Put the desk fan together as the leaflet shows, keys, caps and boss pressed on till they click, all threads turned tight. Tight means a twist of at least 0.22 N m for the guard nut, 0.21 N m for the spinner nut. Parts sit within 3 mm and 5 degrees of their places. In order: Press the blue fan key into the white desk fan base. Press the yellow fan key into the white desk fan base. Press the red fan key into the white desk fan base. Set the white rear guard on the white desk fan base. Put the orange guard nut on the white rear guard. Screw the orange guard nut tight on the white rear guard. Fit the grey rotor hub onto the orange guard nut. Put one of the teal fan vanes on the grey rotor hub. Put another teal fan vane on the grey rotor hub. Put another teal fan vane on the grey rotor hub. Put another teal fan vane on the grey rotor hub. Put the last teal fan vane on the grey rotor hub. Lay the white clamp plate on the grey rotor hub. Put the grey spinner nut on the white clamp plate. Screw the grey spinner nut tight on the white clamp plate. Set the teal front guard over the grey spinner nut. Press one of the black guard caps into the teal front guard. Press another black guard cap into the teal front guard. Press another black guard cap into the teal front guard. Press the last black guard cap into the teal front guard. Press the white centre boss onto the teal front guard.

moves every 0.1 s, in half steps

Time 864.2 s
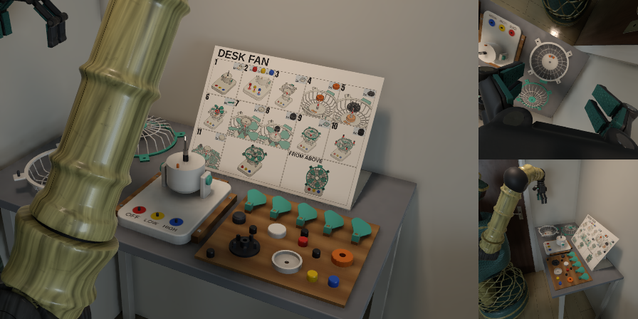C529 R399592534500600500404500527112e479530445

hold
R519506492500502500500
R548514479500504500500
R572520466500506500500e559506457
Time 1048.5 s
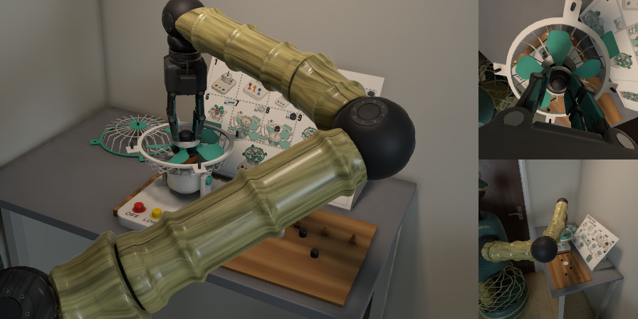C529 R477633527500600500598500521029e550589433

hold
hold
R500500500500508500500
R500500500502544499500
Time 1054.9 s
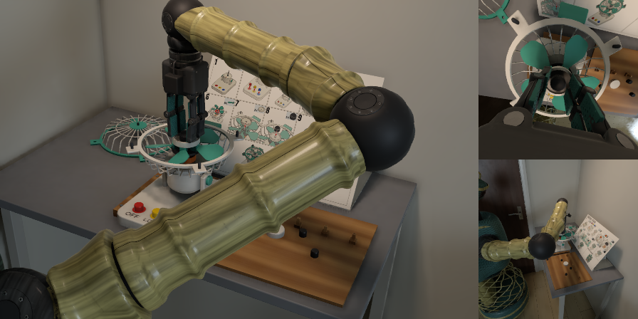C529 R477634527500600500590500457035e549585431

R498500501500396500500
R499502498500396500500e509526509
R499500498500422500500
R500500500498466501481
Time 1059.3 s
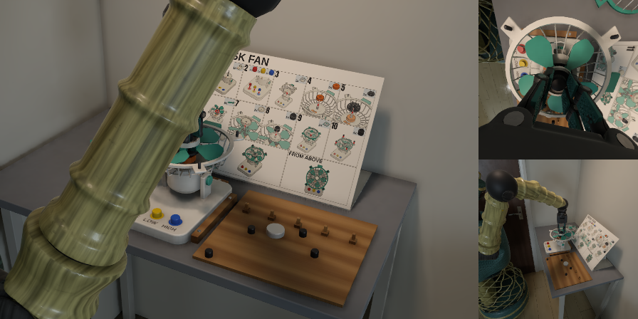C529 R477634527500600500564500577026e503531420

hold
R502498499500504500510
R502498499500502500509
hold
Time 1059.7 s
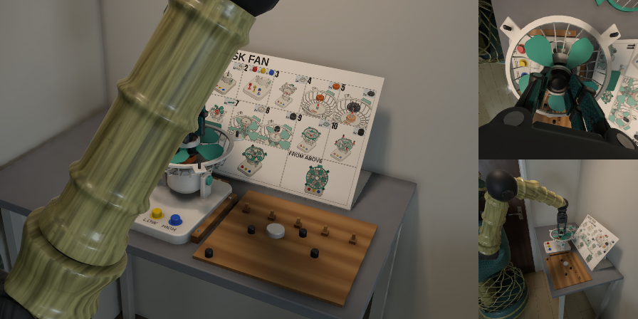C529 R478634527500600500564500577035e502531420

hold
R498498501
R496482502e502500495
R495466507500500500487e499498494
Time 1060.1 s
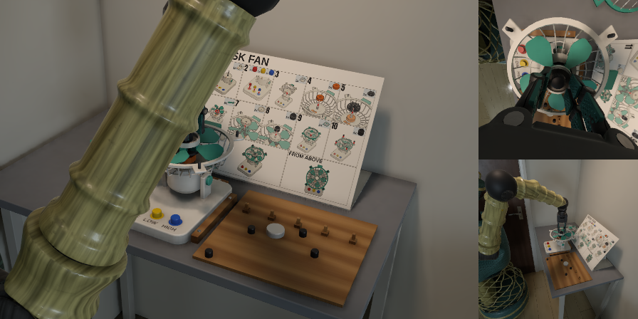C529 R477633527500600500565500576035e502530419

R483468536500494500500e488500524
R465482571500488500500e479506563
R455496594499484498500e474512587
R453502598500484500500e471518595
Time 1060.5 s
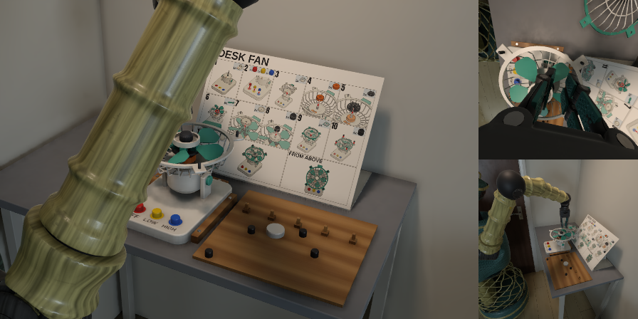C529 R470628543500600499557500582022e498532431

R453506595500482500500e470522593
R453512598503482501500e470528593
R453524598503482501500e470534593
R454536593502482499500e470540593
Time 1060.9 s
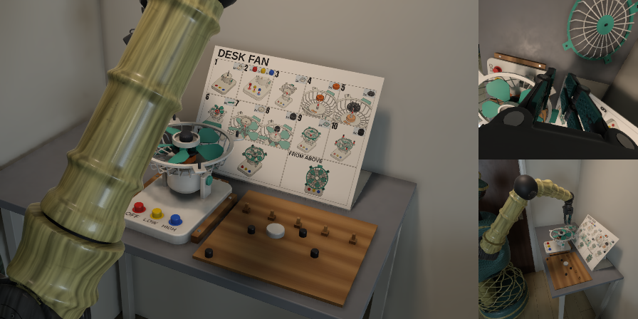C529 R459631564500600499546501589022e491538451

R459548588502482499500
R459556585503484501500
R460558583501484502500
R460558583500482500500e472558583
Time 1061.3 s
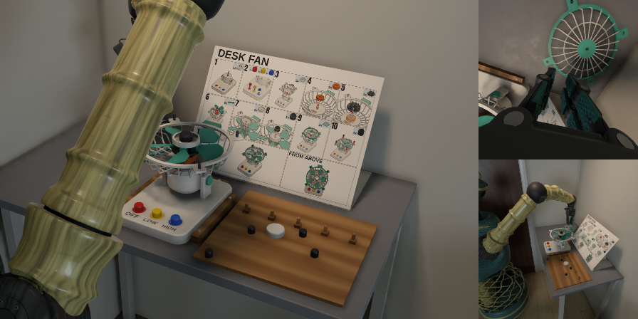C529 R451643582500600499535501594022e484548471

R460558583502482499500e473562580
R463558579503484501500
R472550558503488501500
R482542534
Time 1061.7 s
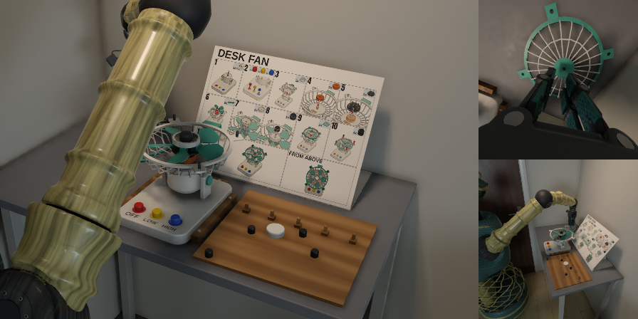C529 R443654597500600499525501597022e477561487

R493524513503496501500
R497508504
R500500500502500499500
hold
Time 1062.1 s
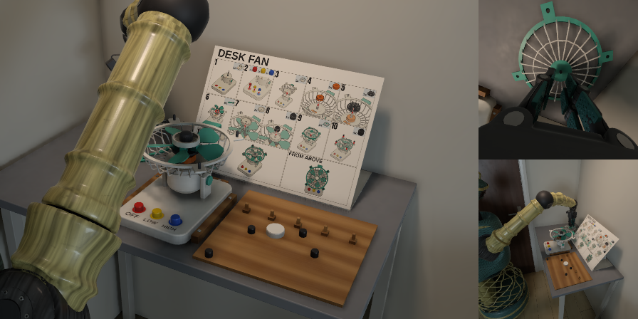C529 R443656598500600500524500597022e476563488

R498500501500500500493
R500508500
R500518500
R500522500
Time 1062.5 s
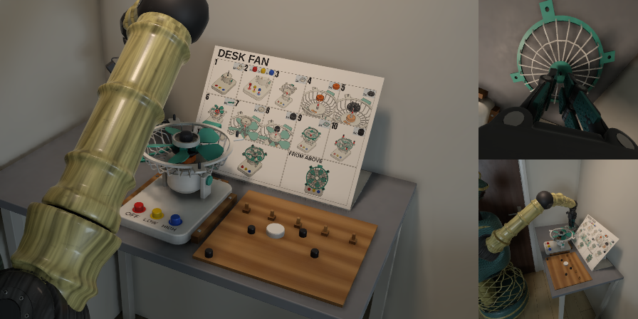C529 R443659598500600500524500597015e476563489

R500522500
R502520499e506510503
R502516499e508508502
R500508500
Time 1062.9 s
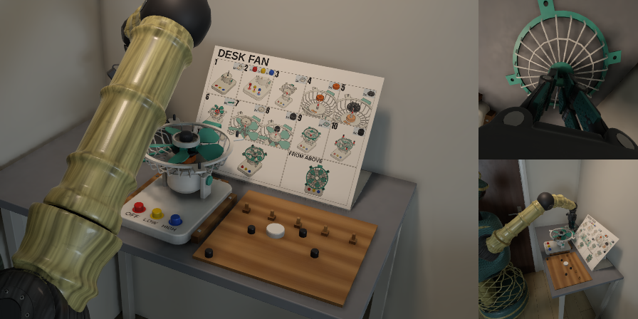C529 R443663598500600500524500597015e477565490

hold
R497500499500500500485
R500500500
hold
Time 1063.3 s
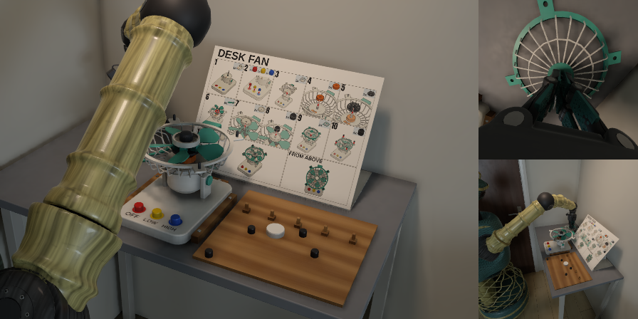C529 R443663598500600500524500597005e477565490

hold
hold
hold
R501480497
R503460494
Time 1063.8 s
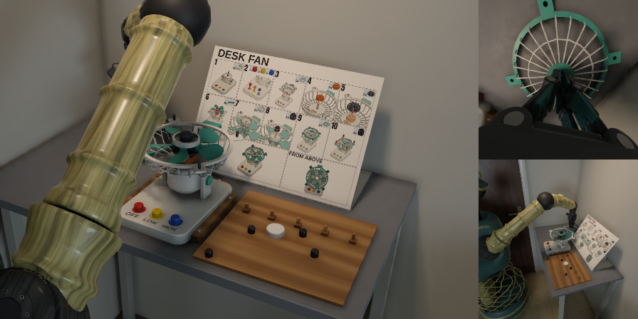C529 R443661597500600500524500597005e477565490

R508434482e509468470
R513416470e516460458
R518406466e517454452
R519404463500498500500e517456450
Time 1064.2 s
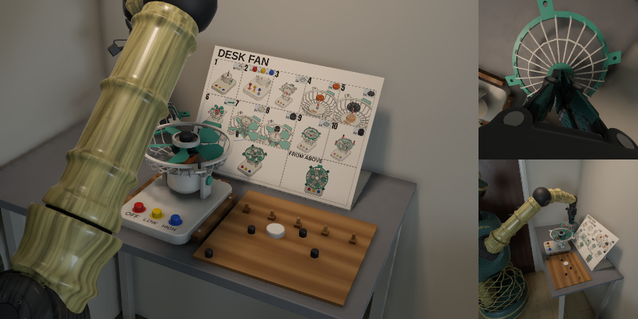C529 R446645592500600500524500597005e479556481

R517404464e514458450
R519406460e514460450
R525410453e520458444
R530422441e528460437
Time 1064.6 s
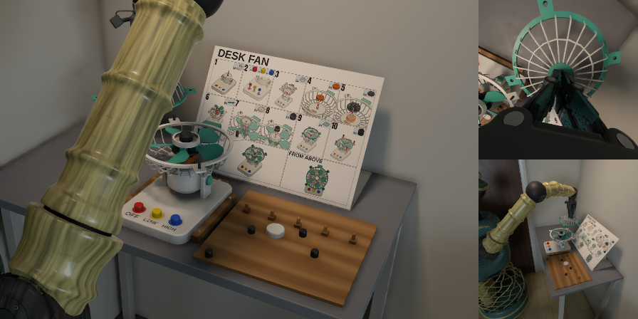C529 R451623581500600501523499597005e483547469

R538442427498498501500e537462428
R543462416e543466420
R545476410e548472415
R546482407e550478415
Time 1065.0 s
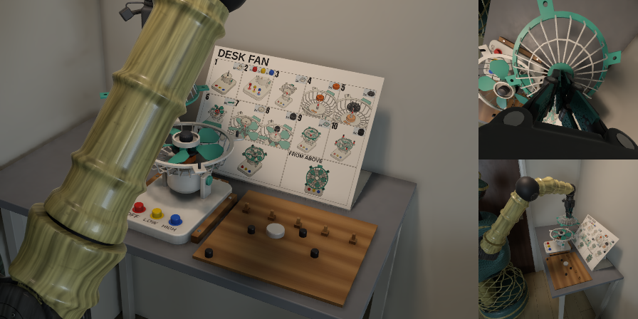C529 R461616563500600501522499598005e493539452

R546486407497498499500e549482413
R548486407e549486413
R548486407e548490411
R548486407e547494409
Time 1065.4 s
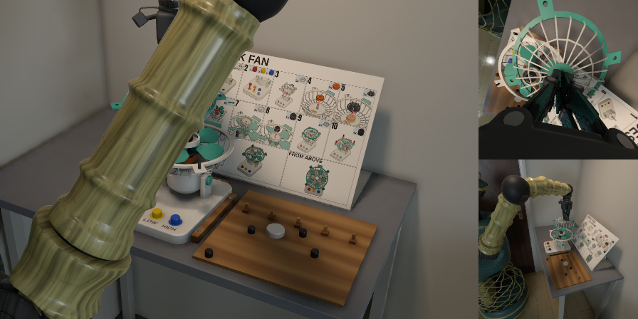C529 R471613543500600500521500598005e504536433

R547486409e544500408
R543488416499498498500e541504415
R532500437
R518512461
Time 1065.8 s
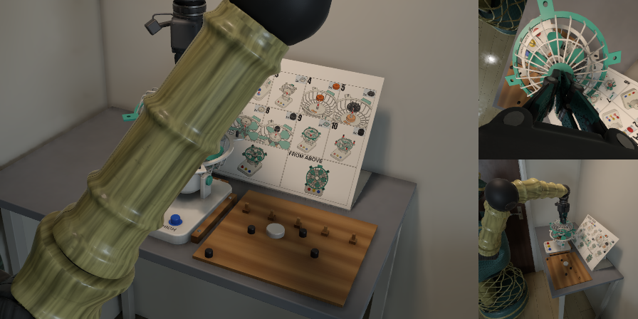C529 R479611528500600501520499598005e513536415

R508512485
R503504496498500501500
hold
hold
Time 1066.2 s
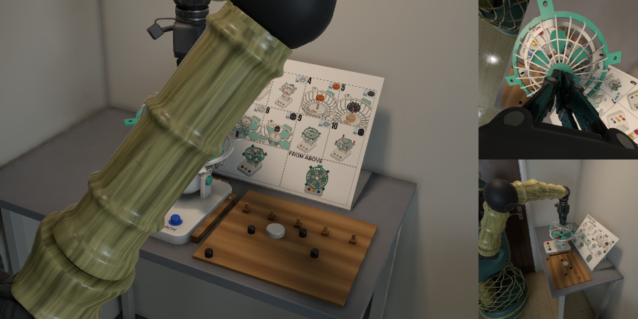C529 R481613526500600500520500598005e514537413

R500514500
R499530498
R499540498
R500540500e511510508
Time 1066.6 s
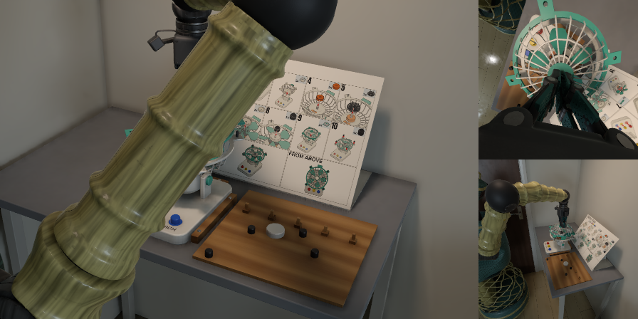C529 R481620526500600500520500598005e515537414

R498530501502498499500e511510508
R497522499
R497516499500500500500
R500514500
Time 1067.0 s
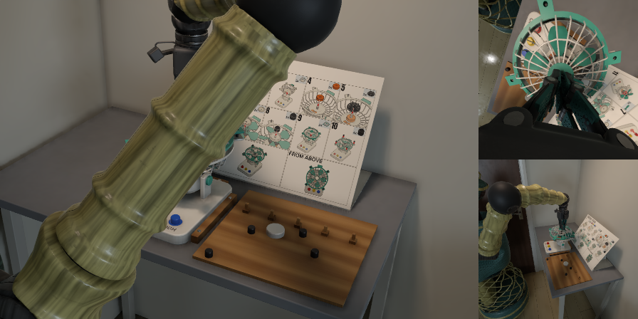C529 R480625526500600500519500598005e516539415

R500516500
R499516498
R497510499
hold
hold
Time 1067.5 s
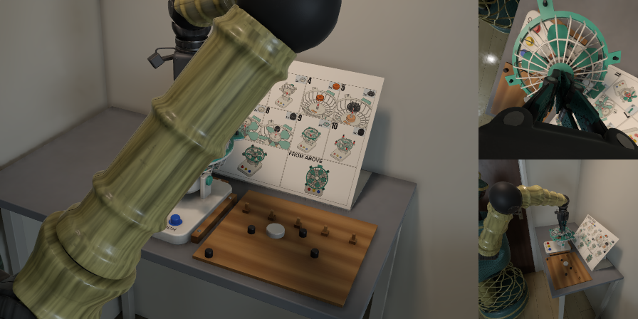C529 R480627526500600500519500598005e516539416

R500502500500500500510
R500502500500500500509
hold
hold
